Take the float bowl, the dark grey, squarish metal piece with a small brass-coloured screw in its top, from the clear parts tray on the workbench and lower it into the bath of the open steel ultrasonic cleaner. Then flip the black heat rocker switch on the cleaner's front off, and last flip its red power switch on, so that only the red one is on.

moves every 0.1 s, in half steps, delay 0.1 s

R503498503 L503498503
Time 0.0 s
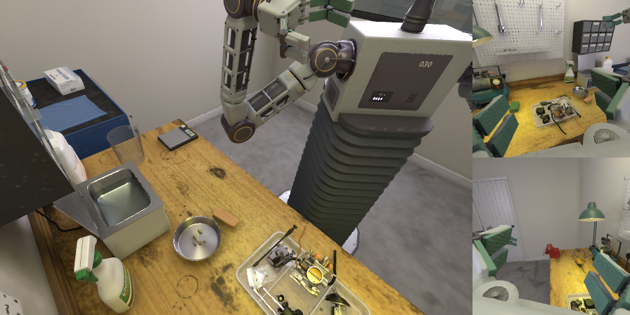C544 R548531368566510426429537441112e510625426 L654567339408515463461474588112e760632405

R500508500502500504500
R498526496504500509500
R495552489509500516500
R493578483513500525500 L501496502
R489596479515500531500
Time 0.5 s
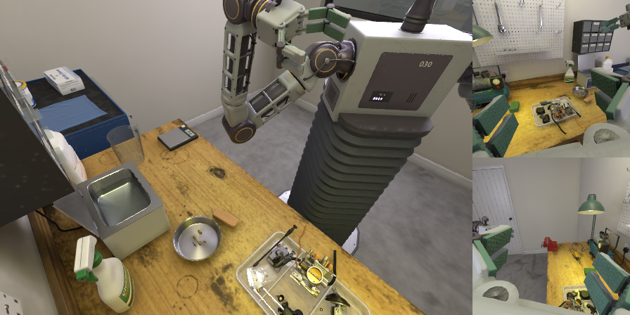C544 R547539366565518426426534442112e511627428 L655567340408515463461474588112e760632405

R486604478518498534500
R488608477518498534500
R488608477518498534462
R488608477518496534500
R486608478519496531500
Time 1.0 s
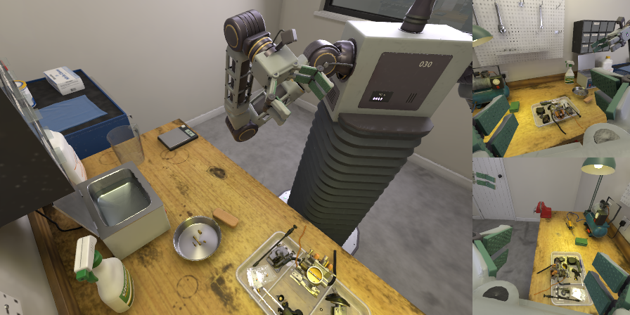C544 R543568359557547433419519445108e514633437 L654567339408515463461474588112e760632405

R486608478519496529500
R486606478519496529500e503504533
R486604478518496527500e500502530
R488606477517496525500e498498531
R488606477516496524500
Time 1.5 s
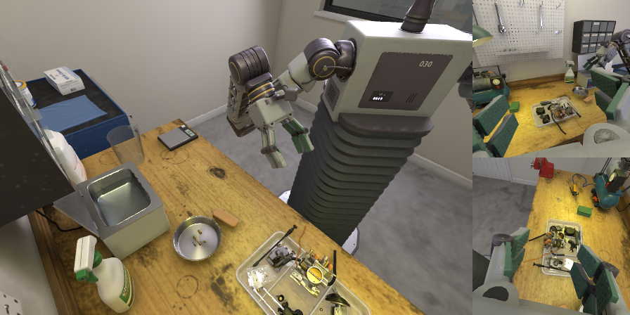C544 R539597352545570445418508443074e515635447 L654567339408515463461474588112e760632405

R488604477515498520500e483480542
R490604476511498517500e477472544
R494604474511498515500 L502498504
R498604470509500511500
R503602466506500508500
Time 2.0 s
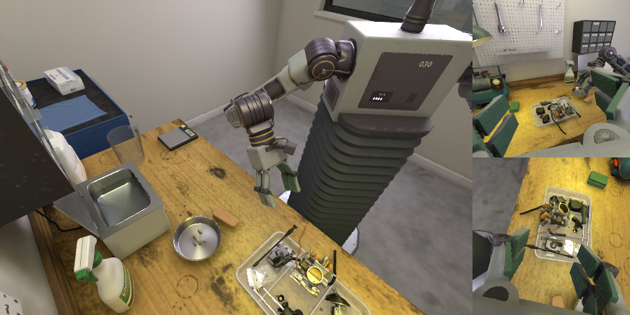C544 R536626345534583456419502441074e512631456 L654567340408515463461474588112e760632405

R506598467503500507500
R508592468502500506500
R511574474502500504500e508510488
R509550481
R506526489500502500500
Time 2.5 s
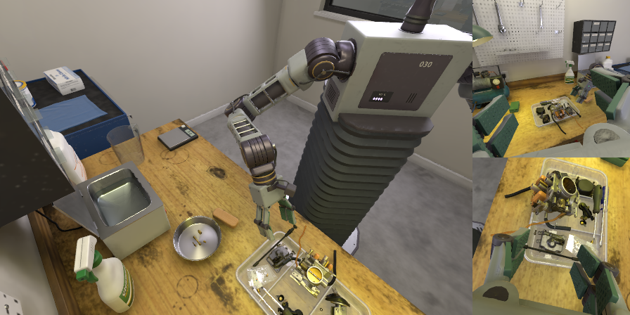C544 R537650337530586459420500441074e513632457 L654567339408515463461474588112e760632405

hold
hold
hold
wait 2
R503494503
R503492503
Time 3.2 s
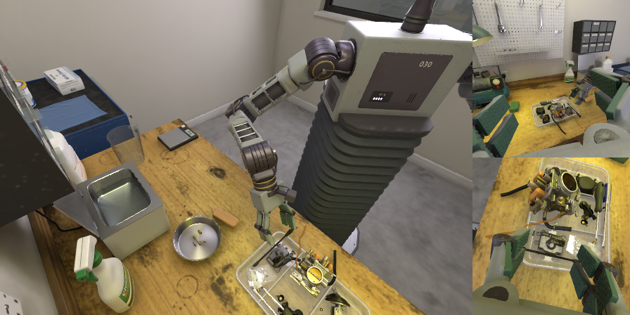C544 R538653336530586459419500441074e514633456 L654567340408515463461474588112e760632405

hold
hold
hold
R502530488499498503500
R503562477
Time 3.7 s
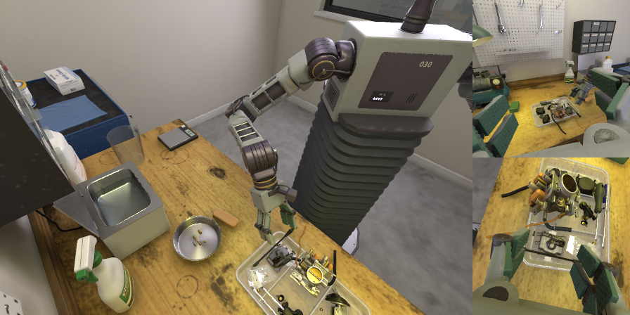C544 R538653336530586459419500441074e513633456 L654567340408515463461474588112e760632405

R508570473
R515556474e517518478
R519544477e517518478
R518538482e514514481
R512528488e511510485
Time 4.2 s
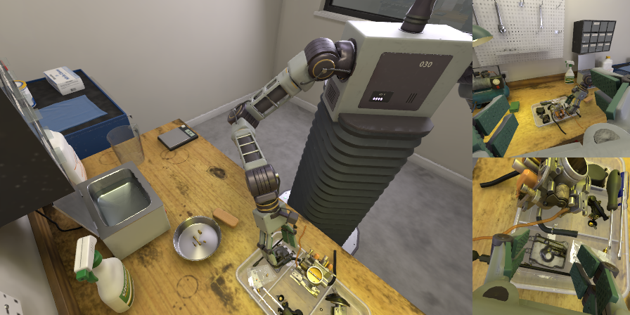C544 R541669329530586459419500441074e516636452 L654567339408515463461474588112e760632405

R508518494
R506506498
hold
hold
R501498502500498500472
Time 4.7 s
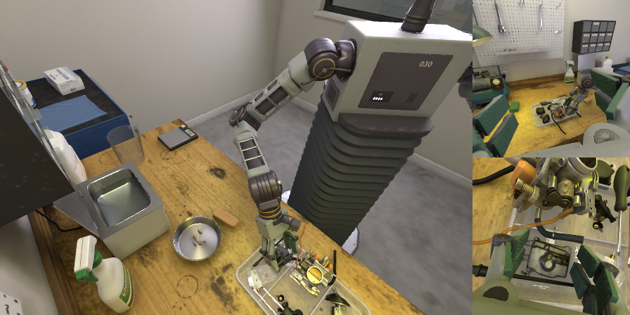C544 R542673327529586459419499441074e518637450 L654567340408515463461474588112e760632405

hold
R501498502500500500500
hold
hold
hold
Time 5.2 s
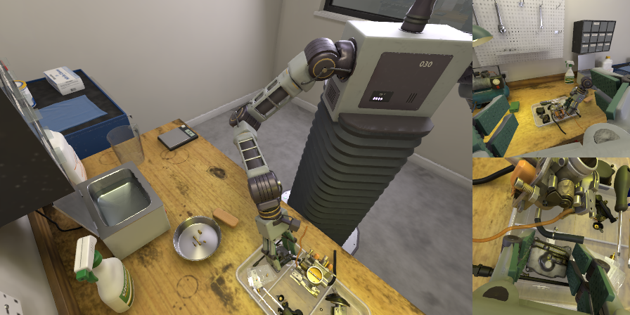C544 R542673327530586459420499440060e518637450 L655567339408515463461474588112e760632405

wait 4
R499498503
hold
hold
hold
R501484502
R499470503
R496452506
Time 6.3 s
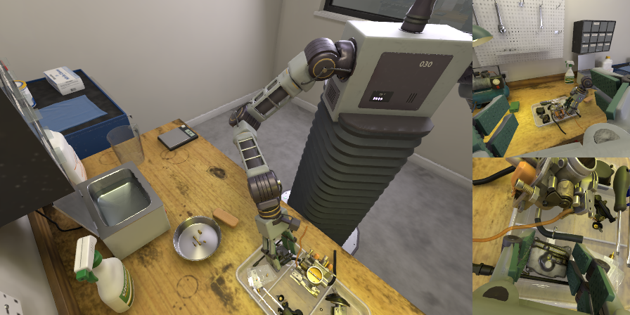C544 R542671327530586459420499440059e518637450 L654567339408515463461474588112e760632405

R493444514
R484432524e486486508
R479428533e486486512
R480438530
R485456521
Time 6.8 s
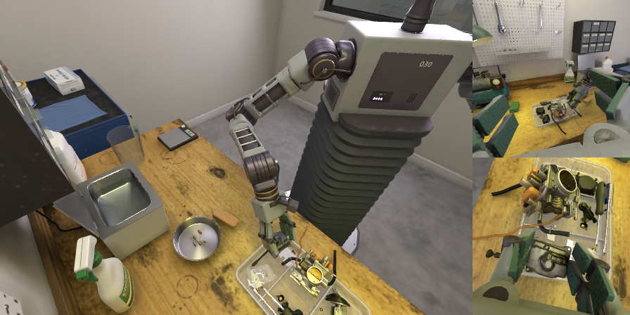C544 R538656332530586459420499440059e514634452 L654567340408515463461474588112e760632405

R494476511
hold
hold
R501496502
R497494503
R485490506500506500500
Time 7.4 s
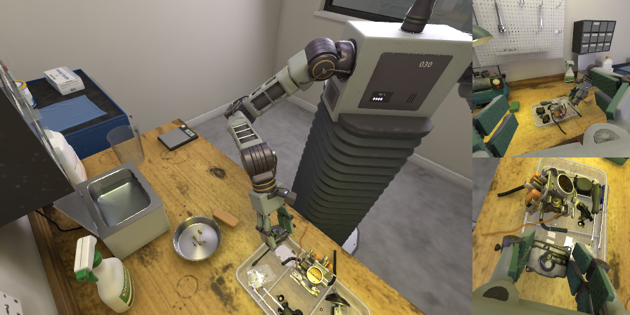C544 R537652334530586459420500440059e513632454 L654567339408515463461474588112e760632405

R467484509499514498500
R442474516497524499500
R422466522497532499500e507502523
R410462524500538500500e508504520
R406462524500540500500
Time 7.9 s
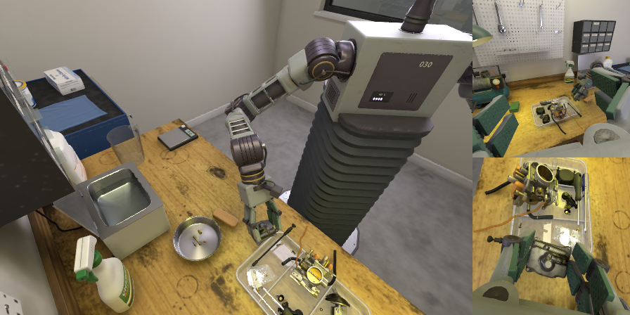C544 R525648337524585454411500454059e514632458 L654567339408515463461474588112e760632405

R403462523498540501500
R403464523498540501500
R402464524500540500500
R402466526500540500500
R400468526498540501500e498500496
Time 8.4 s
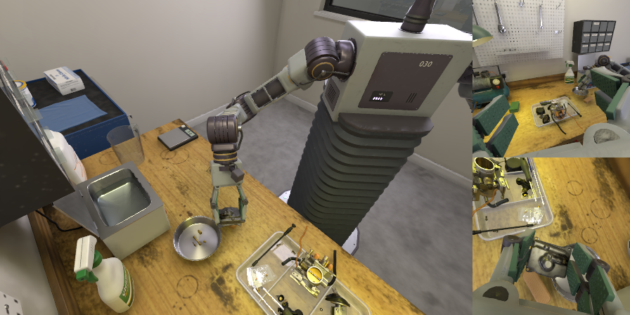C544 R500639342507585448401500487059e514632462 L654567339408515463461474588112e760632405

R400472526498540501500
R398474525500540500500
R396476526501540502500
R396480526501540502500
R395482529503540501500
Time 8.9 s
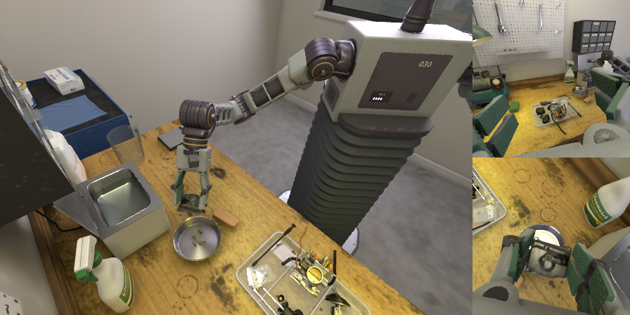C544 R473632349488585448403501523059e513631462 L654567340408515463461474588112e760632405

R394486527502540499500
R392488528502540499500e480482478
R391494528503540501500
R391498528503540501500
R395508529502538499500
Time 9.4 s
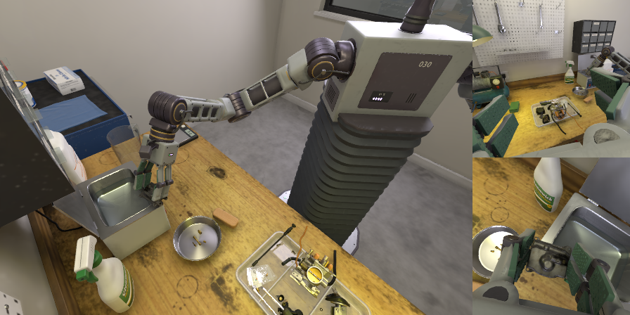C544 R444630356472586457417501556059e508626458 L654567340408515463461474588112e760632405

R402520526504534498500
R422542520504526500500
R442560511503518501500
R466574506502510499500
R483574501e510514487
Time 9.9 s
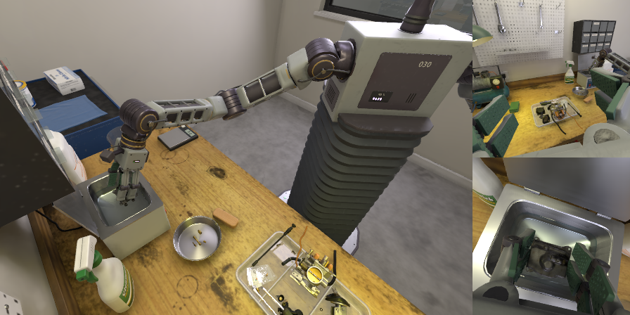C544 R421639361463587468435500576059e503620453 L654567340408515463461474588112e760632405

R493564499
R499550498
R503538501
R503528501500500500500
R503514501
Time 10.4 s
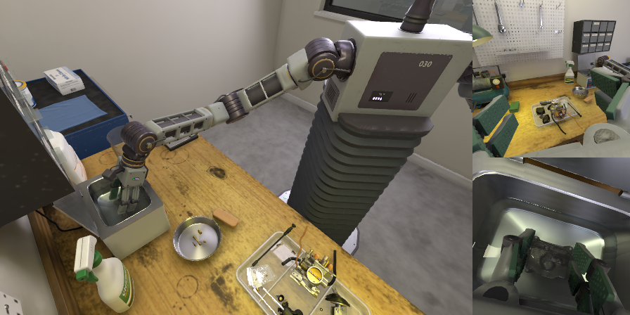C544 R417655361463588469436500577060e506623452 L654567339408515463461474588112e760632405

hold
hold
R503510501499502498518
hold
hold
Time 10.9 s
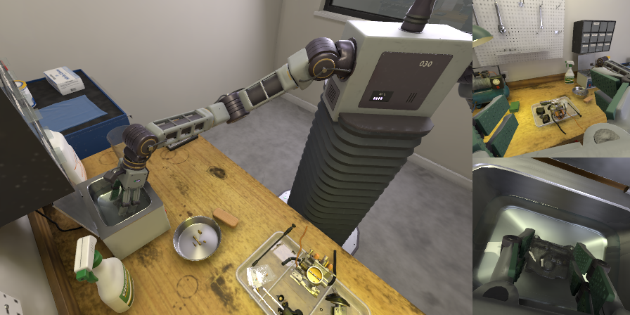C544 R417656361462587469437500577064e506624452 L654567340408515463461474588112e760632405

hold
R503496503
R504482505
R508462508
R511430511499500503500
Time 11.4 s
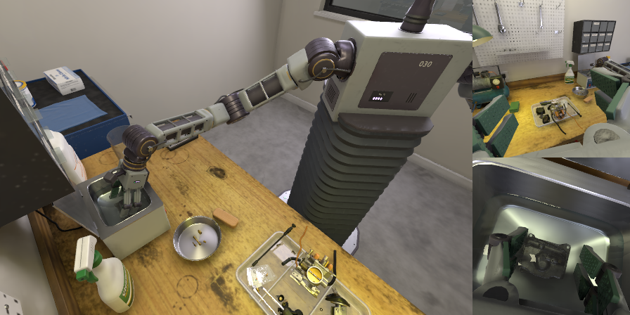C544 R417656361463588469437501578078e506624452 L654567339408515463461474588112e760632405

R520410516497500503492e496494510
R539406525496500506500e507506521
R560418534496500506476e518520532
R578438541494500507500
R589462547494500507469
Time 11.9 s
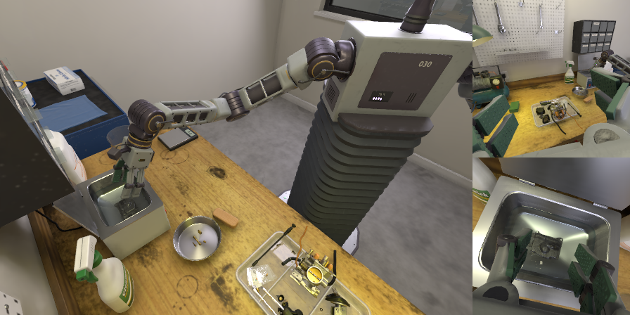C544 R425636365460585467437500578062e507625458 L654567340408515463461474588112e760632405

R594490549492500508500
R593514546493500509469
R581546538493500509500
R566572529493500509486
R546594517492500508500e586542540
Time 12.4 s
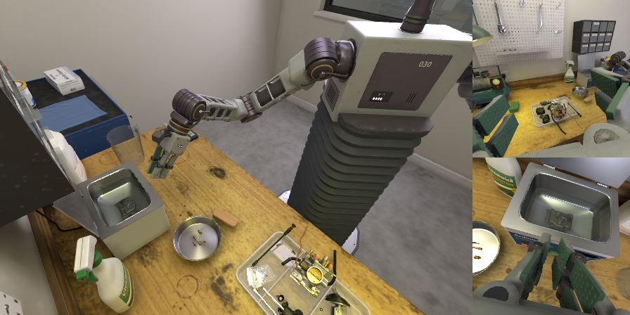C544 R448636376453579461437500577013e524637474 L654567340408515463461474588112e760632405

R526600506494500507494
R512598497495500504500
R504588494497498503500
R498566494
R496542495
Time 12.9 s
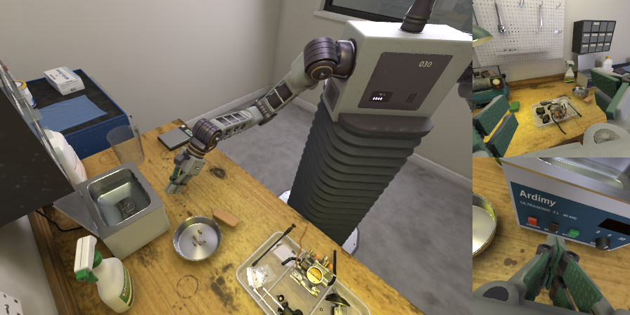C544 R454662377449575458437500577000e541645481 L654567339408515463461474588112e760632405

R497518497
hold
hold
hold
hold
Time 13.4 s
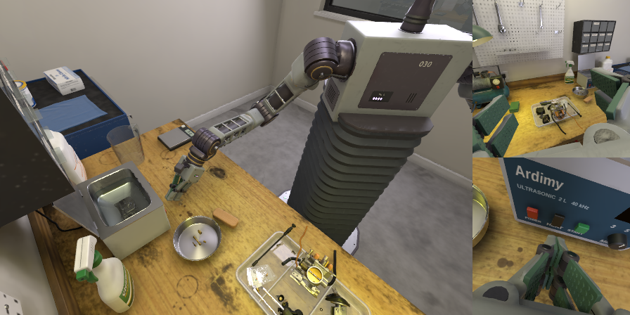C544 R453668377449574457436500577000e542646480 L654567339408515463461474588112e760632405

hold
R503494501
hold
hold
hold
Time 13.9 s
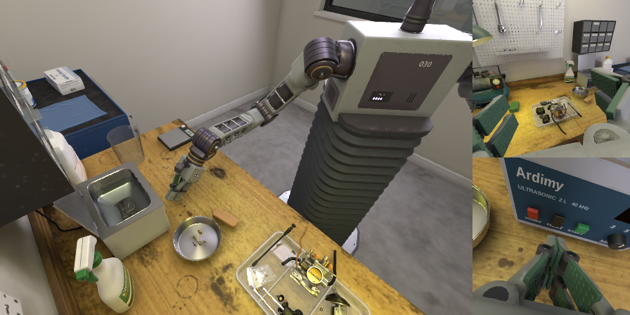C544 R453668377449574457436500577000e542646480 L654567339408515463461474588112e760632405

R495504493
R488512486
R482512482
R482506484
R483500485
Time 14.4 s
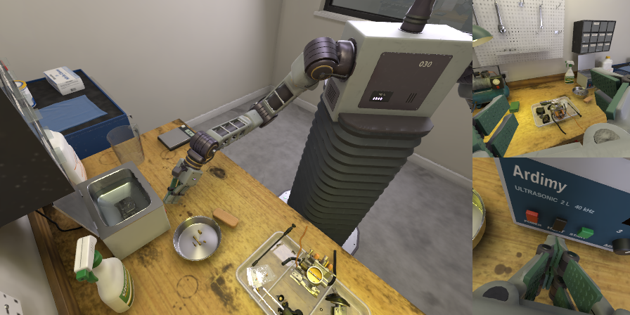C544 R450670374449574457436500577000e540646477 L654567340408515463461474588112e760632405

R487496490
R491494495
R494494496
hold
hold
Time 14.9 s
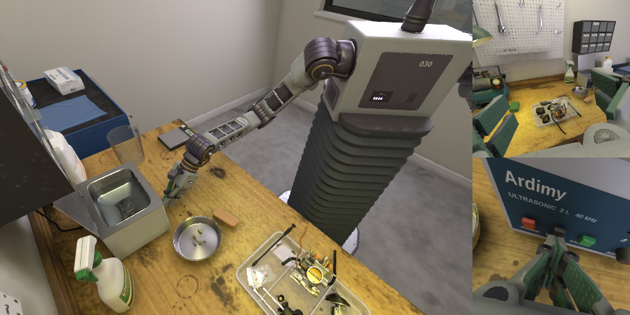C544 R448671372449575458436500577000e538646475 L655567340408515463461474588112e760632405

R507494506
R520490511
R534486503
R540478487
R538476471
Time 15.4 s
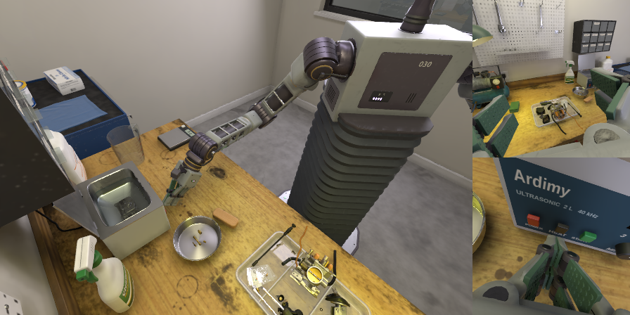C544 R451669372449574457436500577000e540646477 L654567339408515463461474588112e760632405

R527478465
R505486470
R490492480
R484496487
R488496492
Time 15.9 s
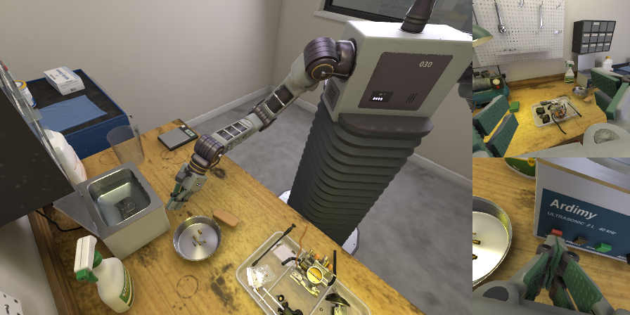C544 R455666365448574458437500577000e538647472 L654567339408515463461474588112e760632405

R491498495
R494498496
hold
hold
R505494507
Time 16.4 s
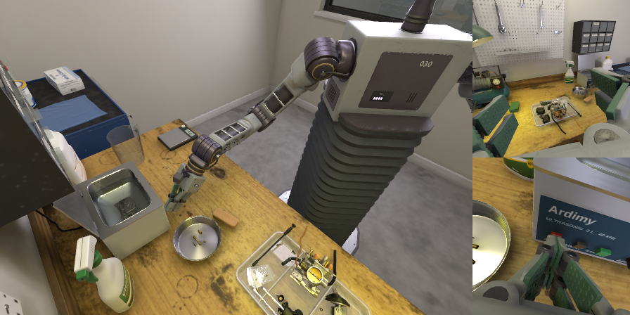C544 R454666364449575458436500577000e537647471 L655567340408515463461474588112e760632405

R518488516498500501540
R535474531502500499540
R546456543503500497540
R545434546507500491540
R541420541510500487540
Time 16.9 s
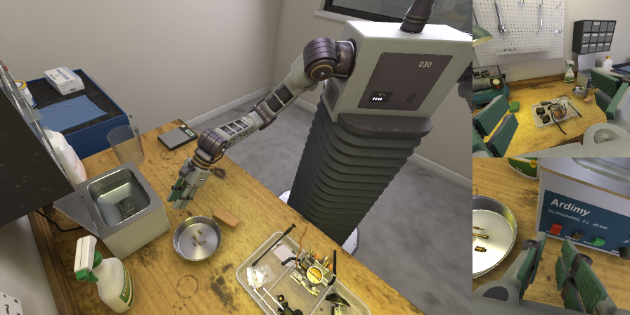C544 R460661369449575458436500577036e540647476 L654567339408515463461474588112e760632405

R534418534512500486540
R528428530512500486540e459476500
R521444524509500490527e454466510
R514462518506500493500e463472509
R508480510
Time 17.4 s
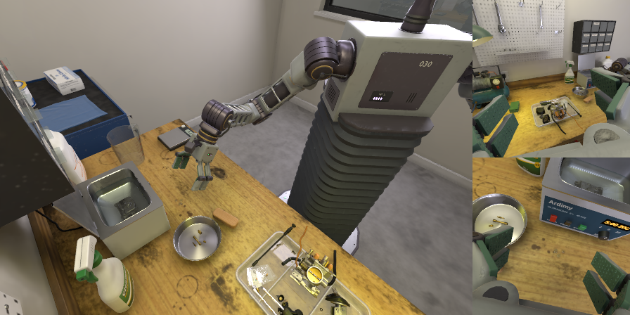C544 R468643377457583465436500577112e533641478 L654567339408515463461474588112e760632405

R504490505
hold
hold
hold
hold
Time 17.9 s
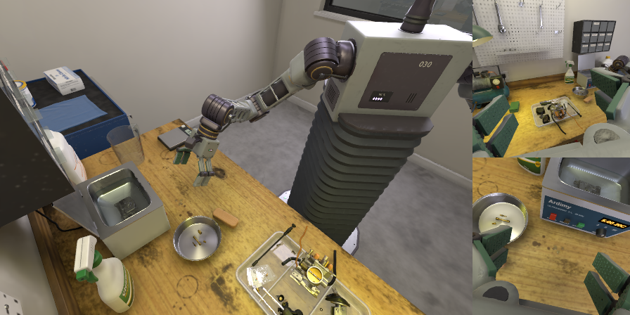C544 R469641378459584466436500577112e531640479 L654567339408515463461474588112e760632405

hold
hold
hold
hold
hold
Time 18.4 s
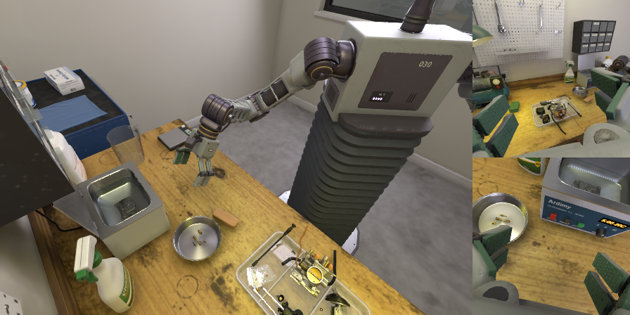C544 R469641378459584466436500577112e531640479 L654567340408515463461474588112e760632405

hold
hold
hold
hold
hold
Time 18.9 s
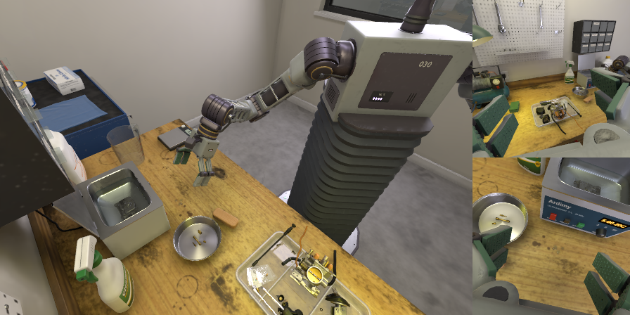C544 R469641378459584466436500577112e531640479 L654567340408515463461474588112e760632405

hold
hold
hold
hold
hold
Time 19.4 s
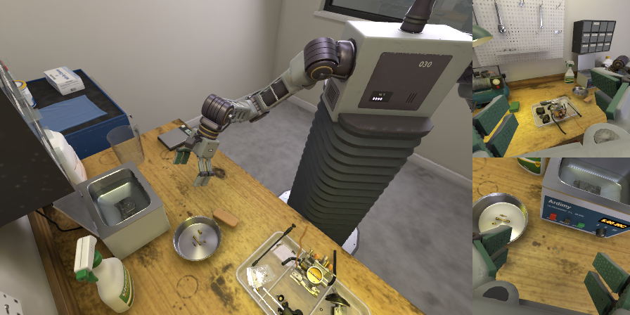C544 R469641378459584466436500577112e531640479 L654567340408515463461474588112e760632405

done
